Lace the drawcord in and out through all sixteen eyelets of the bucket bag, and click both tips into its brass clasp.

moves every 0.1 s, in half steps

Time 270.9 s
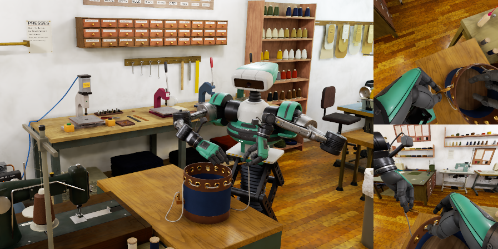C515 R544650662563575519546483413017t515522625i515564626m506544574r490540566l479539560e496627757 L569654671436572526459439567000t515464624i516445626m507455563r490457556l478458551e669632683

R495530514535510507500t500503499i500495499m500500499r500500499l500500499 L498524516487512490500e497498498
R495530514537510508500t500501500i500500499m499500500r499500500l500500499 L498524516487514490500
R498530513537510508500t500501500i500499500m500500501r499500500l500501500 L498522516489514492500
R499530514537510508500t500503500i500502500m500500501r500500501l500500501e512484491 L496522515489512492500
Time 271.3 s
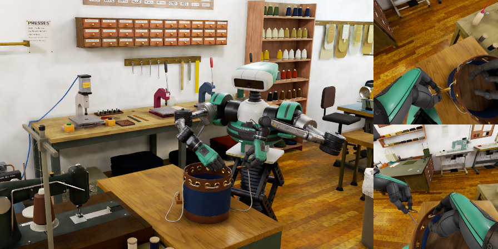C515 R543656666562571534539510408011t515527624i516562625m506544574r490540566l479539559e498625755 L569660674443578526462448576000t515464624i516445626m507455563r490457556l478458551e668632682

R501530516537512508500 L493522512488512493500
R501528516536512509500t500502500 L490522513488514493500
R502530517534512508500 L485522514489514494500
R502530517534512508500 L482522511489512494500
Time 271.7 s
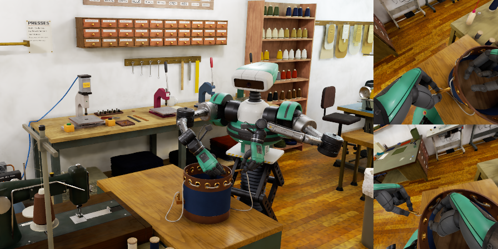C515 R543661669561565545531533411009t515530624i516562625m506544575r490540567l479539560e500623753 L568664676449583524467456583000t515464624i516445626m507455563r490457556l478458551e666634681

R504526515530510507500r500500499 L483518510491510496500
R503518510522508504500 L487514508492508497500
R502508507512504501500
L499502502498502499500
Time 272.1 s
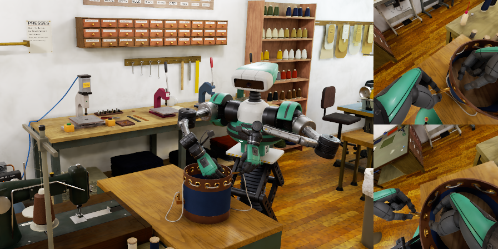C515 R544666672563557553523551417009t515530625i516563625m506544575r490540566l479539560e502623751 L565668678453586522472462588000t515464624i516445626m507455563r490457556l478458551e662636681

hold
R500500500
L498500499
R504502501500500503500 L490500497
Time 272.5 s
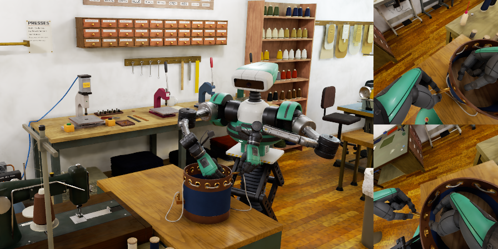C515 R544666672563558553523551417009t515530625i516563625m506544575r490540566l479539560e502623751 L564668678454586522472462588000t515464624i516445626m507455563r490457556l478458551e662636681

R506502502 L479500494500502497500
R509502504 L473498492
R508502506 L469498491
R508504506 L470498493500500500500
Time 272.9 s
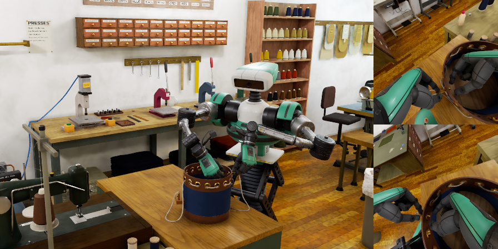C515 R545667673562558553522552417009t515530625i516563625m506544575r490540566l479539560e502623752 L559668676455586523472462588000t515464624i516445626m507455563r490457556l478458551e656636679

R509504504502500501500 L474500495
L485500496
L494500498
R502498501
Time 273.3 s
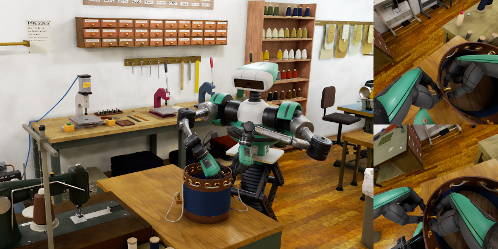C515 R547668673562558553522552418009t515530625i516563625m506544575r490540566l479539560e501623752 L556668675455586523472462588000t515464624i516445626m507455563r490457556l478458551e652637678

hold
hold
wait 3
Rt500506500i500497501
hold
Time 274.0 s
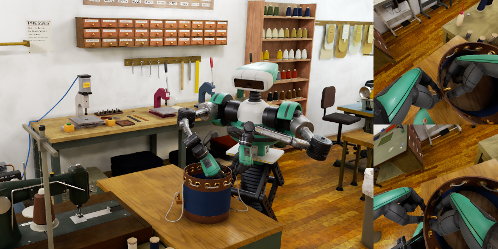C515 R547668674562558553522552418006t515532625i516562626m506544575r490540566l479539560e501623752 L556668675455586523472462588000t515464624i516445626m507455563r490457556l478458551e652637678

Ri500496500
Rt500505500i501493500
Rt500505500i501494500
Rt500503500i501494500
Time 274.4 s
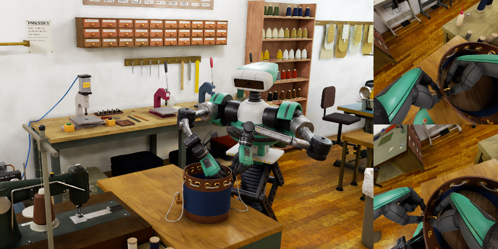C515 R547668673562558553522552418000t515536625i516557627m506544575r490540566l479539560e501623752 L556668675455586523472462588000t515464624i516445626m507455563r490457556l478458551e652637678

Rt500504498i500495498m500500499l500500499
Rt501509496i501491496m500500497r500501498l500500498
Rt501514495i502488495r500500497l501500497
Ri502488495m500500497r500500497
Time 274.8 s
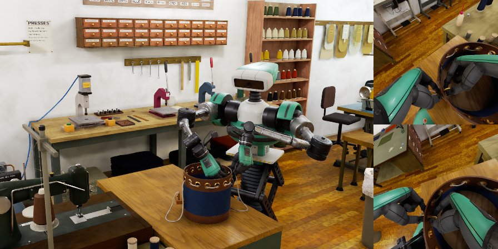C515 R547668674562558553522552418000t515537624i516556626m506544572r490540564l479539558e501623752 L556668675455586523472462588000t515464624i516445626m507455563r490457556l478458551e652637678

Rm500500497r500500497l501501497
Ri502487495m500500497r500500497
Rm500500497r500500497l501500498
Rm500500497r500500497l500500498
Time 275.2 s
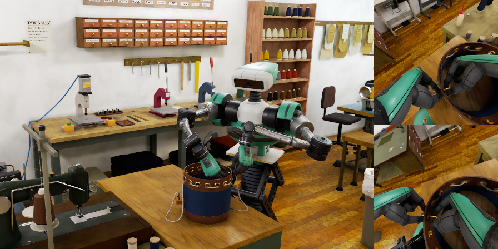C515 R547668674562558553522552418000t515537624i516556626m506544569r490540561l479540555e501623752 L556668675455586523472462588000t515464624i516445626m507455563r490457556l478458551e652637678

hold
Rm500500497r500501497l500500498 Lt501494498i501506498
Lt500499500i500501500
Rm500500497l500501498 Lt500501500i500499500
Lt500501500i500498500
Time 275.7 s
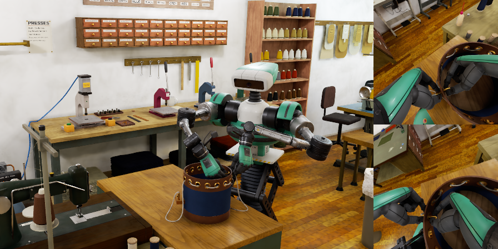C515 R547668674562558553522552418000t515537624i516556626m506544565r490541557l479540553e501623752 L556668675455586523472462588001t515465624i516444626m507455563r490457556l478458551e652637678

Rm500501498r499501499 Lt500502500i500498500
Lt500502500i499497500
Rt502512496m500501499l500501499 Lt500503500i499497500
Rm500500499r500501499
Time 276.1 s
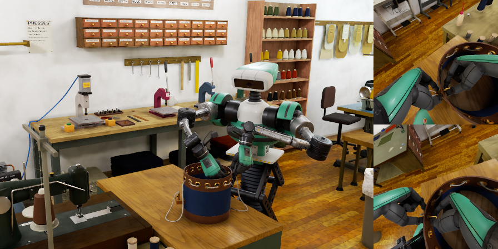C515 R547668674562558553522552418000t515537624i516556626m506545563r490542557l478541552e501623752 L556668675455586523472462588005t515467624i516441626m507455563r490457556l478458551e652637678

Lt500501500i500497500m500502503r500500503l501501504
Lt500499500m500503505r500501504l500501503
Lm500500506r500502507l501502506
Lm500500504r500501504l500501503
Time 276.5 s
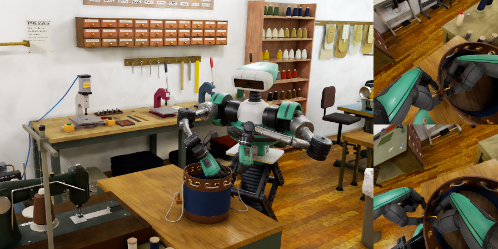C515 R547668674562558553522552418000t515537624i516556626m507545563r490542556l478542551e501623752 L556668675455586523472462588005t515468624i516438626m507457567r490459560l478460554e652637678

R496500499 L503498500m500500503r500499503l500500503
R487498498 L507494500m499500502r500500502l500500502
R478498496 L510492500m499500502r500500502
R474498495 L510490500m500500502
